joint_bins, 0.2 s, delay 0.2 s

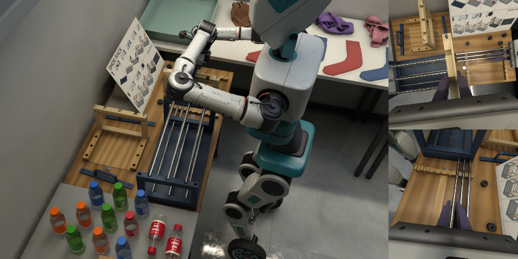R joints 45 41 -48 69 -91 83 -85, 501 -233 777, -8 52 -85, 99 15 0, 18. L joints 102 12 -85 102 -89 97 100, 416 -2 1028, 20 3 -98, 18 -98 0, 24. Torso joints 366. Base. Camera -28 1222 2174, 21 -63 -75, -93 -37 4

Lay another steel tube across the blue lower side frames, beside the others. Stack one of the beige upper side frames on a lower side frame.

128 128 128 128 128 128 128 35 128 128 128 128 128 128 128 0 128 128 128 128
